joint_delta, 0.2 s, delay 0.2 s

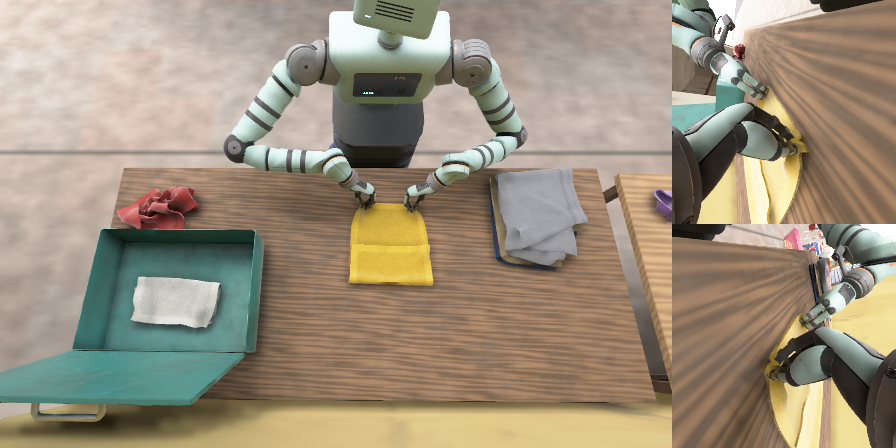R joints 55 55 -66 133 53 -60 12, 395 -51 16, 43 1 -90, 1 100 1, 1, tips 13 33 105, 20 47 103, 4 46 107. L joints 26 45 -30 132 74 -80 -18, 403 112 17, 43 0 -90, 2 100 1, 0, tips 13 -35 105, 18 -48 104, 3 -45 107. Torso joints 183. Base. Camera 854 -129 1135, -33 -1 -94, -1 100 -1

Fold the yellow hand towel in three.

R527508510512534482518499t505535479i497485492m500483491 L530516506508535484523500t505465480i498519490m502516491 B500500500
